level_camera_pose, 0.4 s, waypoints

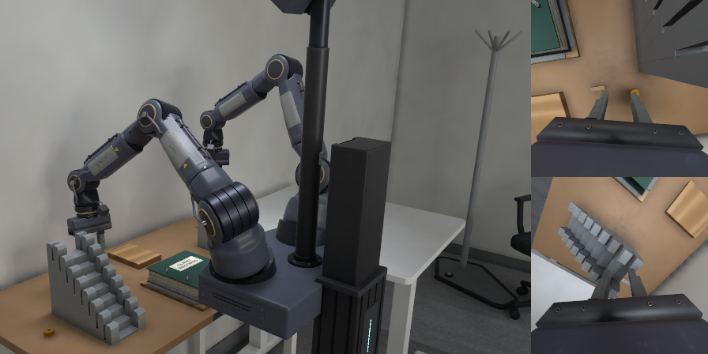R -162 517 1734, 1 100 0, -99 1 -10, 32. L -472 646 1396, 11 99 -12, -74 1 -67, 40. Base. Camera 746, 1 27 96, 100 -4 0
R459629684501600500401501490032 L382662599511599488426501433040 B500500500

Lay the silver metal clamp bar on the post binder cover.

R456636705500600500409500458032 L375667596520598493466500406040
